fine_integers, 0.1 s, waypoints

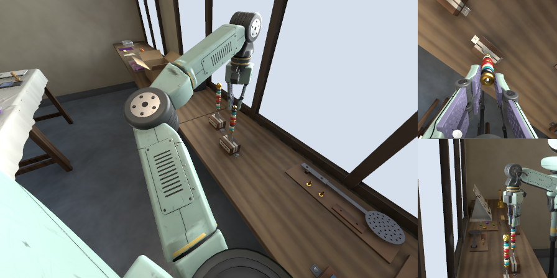R 742 215 1030, 0 0 -100, 18 -98 0, 20. Base. Camera 228 41 1337, 64 36 -68, 49 -87 0
74246,21455,103006,-31290,-2803,27,1952,0,0,0

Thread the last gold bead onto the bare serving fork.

74246,21450,102535,-31288,-2805,22,3171,-36,17,-1
